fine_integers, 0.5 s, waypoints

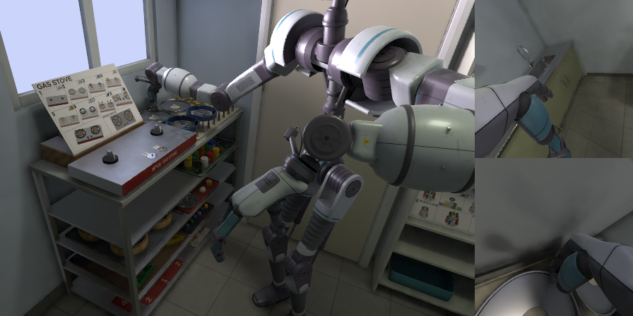R 430 -974 25, 4 18 -98, -18 -97 -19, 0, tips 21 49 152, 29 66 154, 6 66 153. L 520 422 292, 0 0 -100, -100 0 0, 119, tips 22 14 152, 30 -130 154, 6 -130 154. Base. Camera 776 829 755, -40 -77 -50, -90 42 7
43017,-97401,2458,-29419,2775,-360,0,2124,4875,15195,2944,6564,15372,642,6602,15329,51962,42248,29188,22215,-22197,-6,11900,2156,1357,15193,2991,-12961,15359,581,-13013,15447,0,0,0

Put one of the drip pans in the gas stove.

42616,-96349,8648,-29450,2522,-328,0,2844,9439,12579,2883,3525,13714,688,5173,14520,51973,42211,29216,22217,-22199,-8,11900,2155,1357,15193,2991,-12961,15359,581,-13013,15447,-7,-3,0
